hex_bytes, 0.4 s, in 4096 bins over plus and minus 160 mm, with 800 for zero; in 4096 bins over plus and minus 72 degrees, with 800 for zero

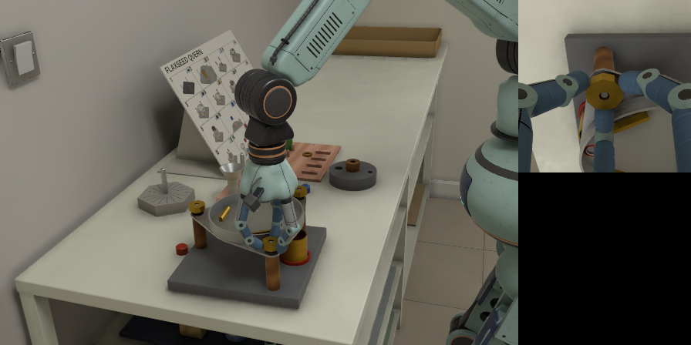R -5 525 881, -1 100 0, -68 0 73, 28, tips 0 -23 147, 19 11 147, -18 10 147. Base. Camera 647, -2 41 91, 100 5 0

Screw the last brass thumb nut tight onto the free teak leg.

7FD8008157FB7FEACAEF480094B7526A173C70B961728702800800800
